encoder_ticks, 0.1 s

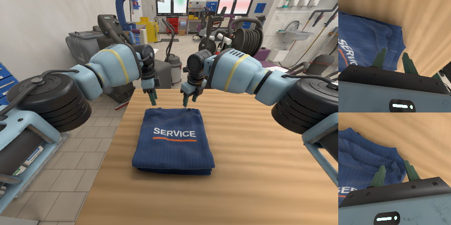R joints 126 13 -92 56 90 -84 7, 681 -106 90, 15 4 -99, 59 -81 6, 52. L joints 127 2 -94 33 -76 90 -60, 679 73 104, -3 -14 -99, 100 -1 -3, 45. Torso joints 348. Base. Head 0 42. Camera 218 0 435, 74 0 -67, 0 -100 0
3478,2199,1005,2685,3068,1089,2124,52,3495,2069,977,2419,1186,3075,1369,45,348,0,0,2048,2047,2526

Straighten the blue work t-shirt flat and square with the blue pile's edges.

3478,2204,1001,2695,3066,1093,2221,52,3493,2067,976,2416,1185,3074,1367,45,348,0,0,2048,2047,2526
